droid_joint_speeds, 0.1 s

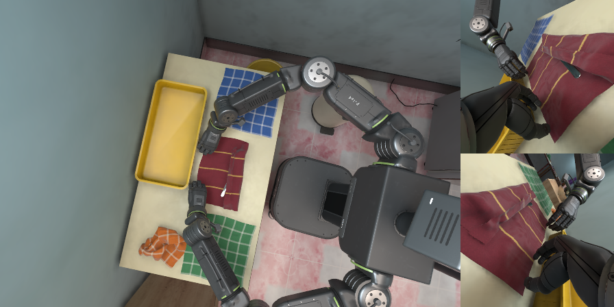R joints 91 33 -105 72 125 -42 -73, 628 -94 25, 31 3 -95, 0 100 3, 34, tips 13 16 104, 18 63 105, 3 62 105, -11 63 102, -23 65 92. L joints 91 36 -104 78 116 -39 -62, 618 98 25, 31 0 -95, -7 100 -3, 34, tips 12 -16 104, 18 -62 105, 4 -62 105, -10 -63 102, -23 -64 92. Torso joints 587. Base. Camera 517 -6 995, 2 -7 -100, -97 -26 0

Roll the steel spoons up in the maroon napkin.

[-0.08, -0.03, 0.10, -0.19, 0.09, -0.16, -0.25, 0.59, -0.001, 0.013, 0.000, 0.000, 0.000, 0.000, 0.000, 0.000, 0.000, 0.000, -0.018, 0.000, 0.001, -0.030, 0.000, -0.05, 0.03, 0.05, -0.09, 0.06, -0.06, -0.14, 0.60, 0.000, -0.022, 0.000, 0.000, 0.000, 0.000, 0.000, 0.000, 0.000, 0.000, 0.027, 0.000, -0.007, 0.022, -0.001, 0.000, 0.000, 0.000, 0.00]
